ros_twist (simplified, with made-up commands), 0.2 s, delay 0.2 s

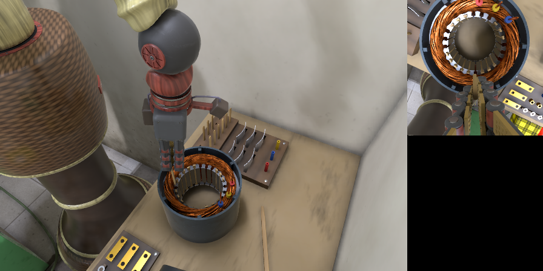R 352 -368 216, -10 4 -99, -28 -96 -1, 6. Camera 335 -710 684, 16 63 -76, 95 -29 -4

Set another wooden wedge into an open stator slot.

twist: {linear: {x: -0.002, y: 0.003, z: 0.000}, angular: {x: 0.00, y: 0.00, z: 0.00}}
gripper: {position: 0.000}
